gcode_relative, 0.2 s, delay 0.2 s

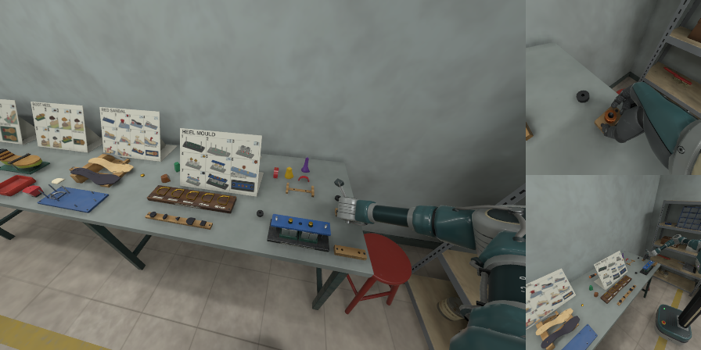R 595 -406 31, 44 8 -89, 17 -99 0, 24, tips 15 20 124, 15 74 125, 6 43 74, -10 40 66, -22 39 60. Base. Camera 138 -11 666, 75 -5 -66, -7 -100 0

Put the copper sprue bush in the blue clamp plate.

G91 G1 X-0.5 Y-1.4 Z-1.2 A0.0 B0.0 C0.0 S17.1
M100 (thumb) 0.2 2.2 -0.1
M100 (index) 0.1 -2.6 0.0
